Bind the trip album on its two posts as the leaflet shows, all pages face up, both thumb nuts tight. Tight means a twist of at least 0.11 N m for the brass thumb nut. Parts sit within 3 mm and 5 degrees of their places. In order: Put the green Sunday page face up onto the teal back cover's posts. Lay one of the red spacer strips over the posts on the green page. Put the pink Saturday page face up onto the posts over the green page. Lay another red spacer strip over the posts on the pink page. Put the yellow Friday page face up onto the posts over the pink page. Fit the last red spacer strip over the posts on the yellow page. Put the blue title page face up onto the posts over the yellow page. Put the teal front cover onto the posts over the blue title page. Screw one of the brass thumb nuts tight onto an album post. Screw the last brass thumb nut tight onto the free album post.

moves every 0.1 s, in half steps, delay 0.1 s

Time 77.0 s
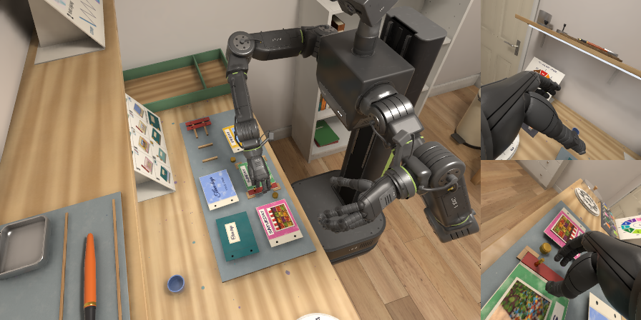C550 R504727412502600497530497405033t512515604i520560605m506561605r492533554l482533548e489649501 L534634337415541532539508592081t513510603i518411604m503410605r489410602l476412586e618685351

hold
Rl500500501
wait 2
R502498503
Rt504502501i500504500
Rt524513498i501519499m500510502r500499506l501500501
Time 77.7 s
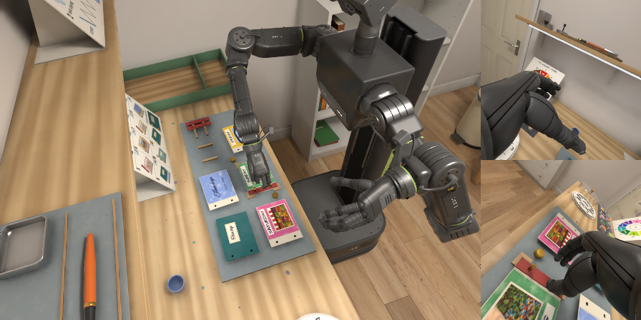C550 R504720412502600497530497405030t513518604i520560605m506561605r492534555l482533550e489646503 L534634337415541532539508592081t513510603i518411604m503410605r489410602l476412586e618685351

Rt540530488i502538493m500527502r498507528l500498512
Rt540546473i502551480m499555490r495542545l494517534
Rt518553463i501540478m498555481r492579527l484554532
Rt495544467m498538479r493580498l483567511
Rt487526480r499551480l486552490
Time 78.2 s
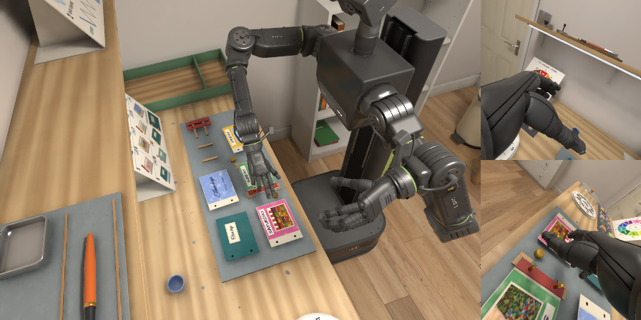C550 R504720412502600497530497405035t560570575i522615587m504619595r485589602l473564589e489646503 L534634337415541532539508592081t513510603i518411604m503410605r489410602l476412586e618685351

Rt494508493i499499501m500504496
Rt497495504i495481516m499482512r501498501l499505496
Rt495482510i492454524m499442517r502458518l503483510
Rt486471511i493433519m501416490r505423502l510451509
Rt476463502i498441506m502432465r506424469l516436483
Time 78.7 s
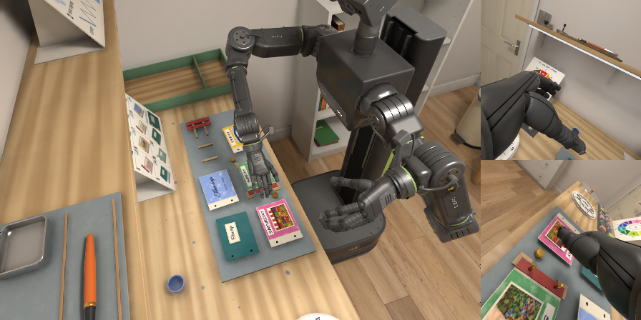C550 R504720412502600497530497405001t546575571i515589604m502589605r486596598l466590582e489646503 L534634337415541532539508592081t513510603i518411604m503410605r489410602l476412586e618685351

Rt476469496i501464498m503466462r504455459l513452466
Ri501486497r502487472l509481467
Rt492490498i500497499
Rt495497497m500500496r500499495
R500500503500504500500t498499498r500500495
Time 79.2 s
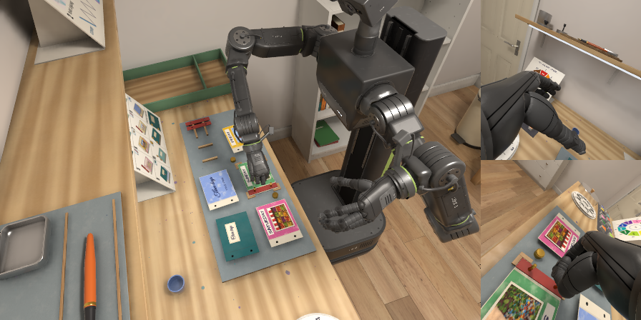C550 R504720412502600497530497405000t521538571i514542605m505536566r492534560l481532552e489646503 L534634337415541532539508592081t513510603i518411604m503410605r489410602l476412586e618685351

R497502502500514500500t499499499
R496504501503526500500t499499499m500500499e510470483
R493504498503534500500t499500498e515458477
R492504499503538500500e517458473
R492506499501540502500e515466477
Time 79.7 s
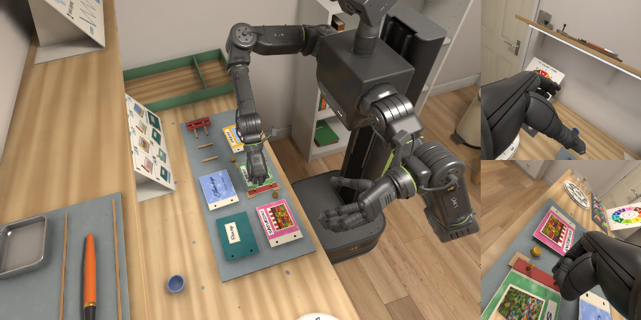C550 R503721412501600498515498401000t519536569i515539604m505537563r492534555l481532551e491642501 L534634337415541532539508592081t513510603i518411604m503410605r489410602l476412586e618685351

R493506500501540502500t499501499e506490488
R493506500501540502500e498514497
R492504499501538502500e490532507
R492504499501534502500
R496508501500524500500e491538504
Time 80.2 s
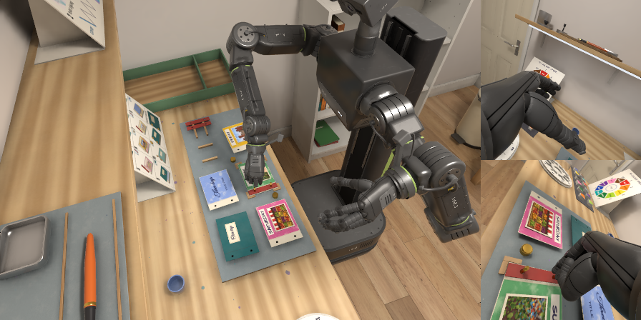C550 R501723412500600500486500401000t517537568i515539604m505537563r492534555l481532551e491640499 L534634337415541532539508592081t513510603i518411604m503410605r489410602l476412586e618685351

R498518501e491542504
R501524502e491546504
R500526503e492542506
R501522502e496534501
R501518502e497526502
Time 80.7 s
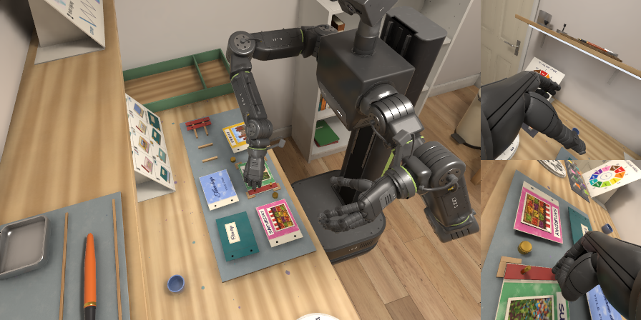C550 R500727411500600500478500402000t517537568i515539604m505537563r492534555l481532551e489649500 L534634337415541532539508592081t513510603i518411604m503410605r489410602l476412586e618684351

R501514502e499518498
R502510503
R502508503
R502506503
R500504503
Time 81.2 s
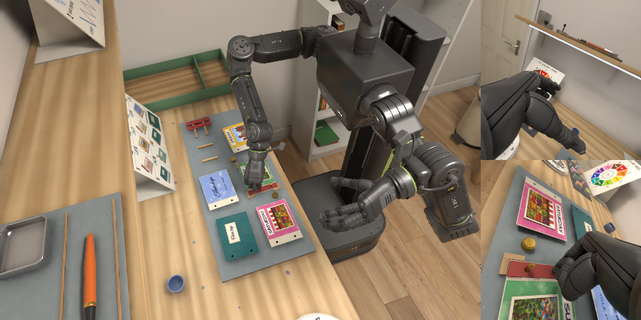C550 R500730411500600500478500402000t517537568i515539604m505537563r492534555l481532551e489653500 L534634337415541532539508592081t513510603i518411604m503410605r489410602l476412586e618685351

hold
R501502502
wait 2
R501490502i499502501
R501476502
R501454502
R502440503
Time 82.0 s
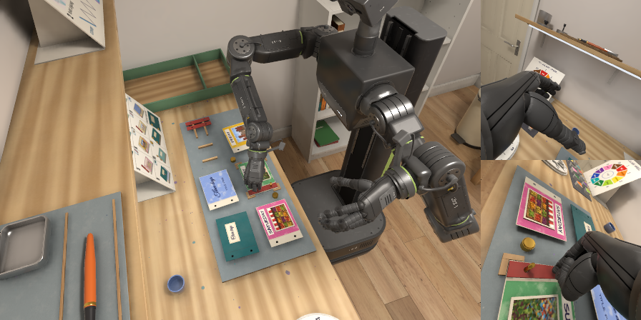C550 R500729411500600500478500402000t517537567i514540605m505537563r492534555l481532551e489652500 L534634337415541532539508592081t513510603i518411604m503410605r489410602l476412586e618685351

R502452503
Ri500499500
hold
hold
R501498502
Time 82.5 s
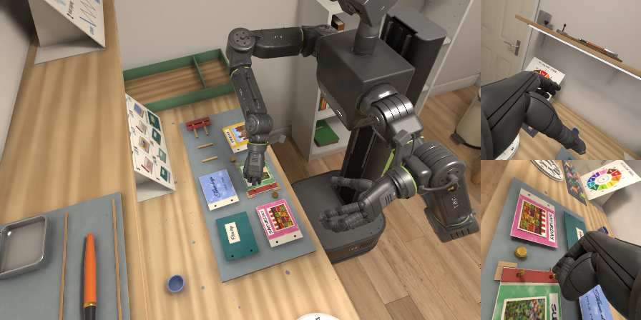C550 R500721411500600500478500402000t517537567i514540605m505537563r492534555l481532551e489647502 L535634337415541532539508592081t513510603i518411604m503410605r489410602l476412586e618685351

hold
B500503505
B500511519
B499520536
R505500496501500502500 B499525545
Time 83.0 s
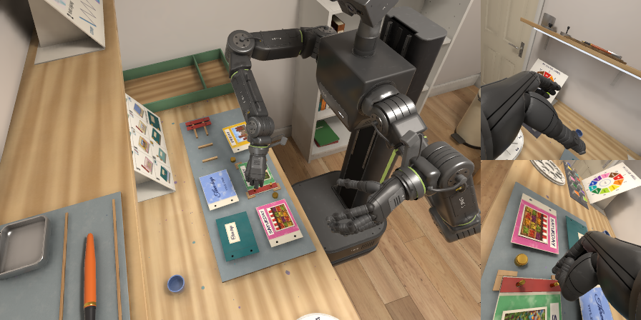C550 R503721406501600499482499402000t517537567i515540604m505537563r492534555l481532551e489647497 L540634333414542529535508593081t513510603i518411604m503410605r489410602l476412586e621685350

B499524542
B499516528
hold
hold
hold
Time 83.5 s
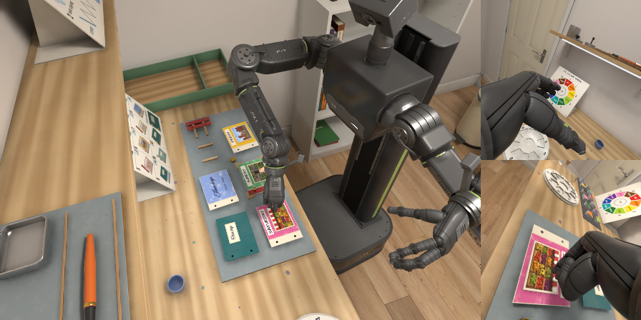C550 R514721388500600500492500400000t517537567i515540604m505537563r492534555l481532551e491647476 L559634319411541520525508596081t513510603i518411604m503410605r489410602l476412586e639684345

hold
hold
hold
hold
hold
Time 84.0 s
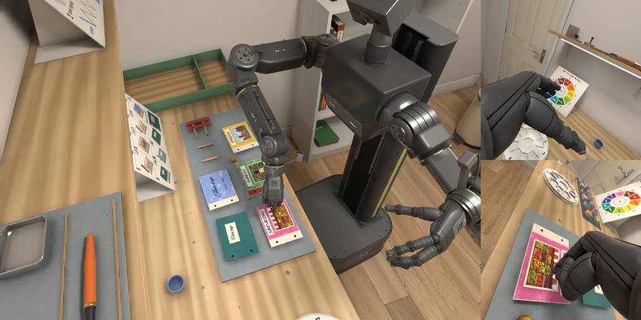C550 R514721388500600500492500400000t517537567i515540604m505537563r492534555l481532551e491647476 L559634319411541520526508596081t513510603i518411604m503410605r489410602l476412586e639685345

R500498503
hold
hold
hold
Ri500501500
